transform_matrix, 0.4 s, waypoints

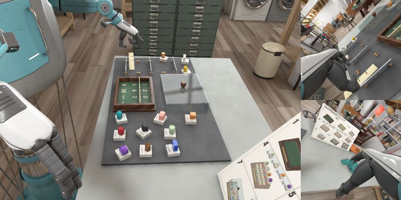R 484 -190 294, 0 0 -100, 100 0 0, 96, tips 15 -12 123, 21 106 124, 4 106 125. L 111 557 93, 2 1 -100, -86 -52 -2, 22, tips 16 -20 107, 17 -72 107, 6 -43 74. Base. Camera 721 -289 584, -40 68 -62, 85 52 2
right matrix: 0.000 1.000 -0.001 0.484 1.000 0.000 0.000 -0.190 0.000 -0.001 -1.000 0.294; gripper: 0.096; thumb: 0.015 -0.012 0.123; index: 0.021 0.106 0.124; middle: 0.004 0.106 0.125
left matrix: 0.518 -0.855 0.021 0.111 -0.855 -0.518 0.009 0.557 0.003 -0.022 -1.000 0.093; gripper: 0.022; thumb: 0.016 -0.020 0.107; index: 0.017 -0.072 0.107; middle: 0.006 -0.043 0.074
base: 0.000 0.000 0.000

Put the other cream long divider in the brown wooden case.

left matrix: 0.522 -0.853 0.022 0.098 -0.853 -0.521 0.014 0.578 0.000 -0.026 -1.000 0.088; gripper: 0.023; thumb: 0.017 -0.022 0.107; index: 0.016 -0.072 0.108
